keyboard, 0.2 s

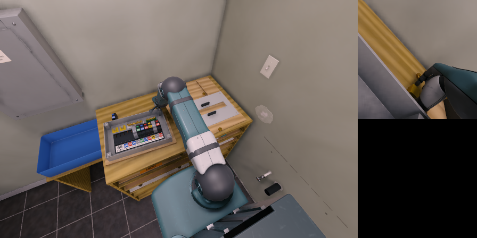R -169 848 738, 0 99 15, -45 -14 88, 24, tips 15 19 125, 15 74 125, 6 43 74. Base. Head -24 54. Camera 870, 0 81 59, 100 0 0

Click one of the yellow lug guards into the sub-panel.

> d1 r11 w1
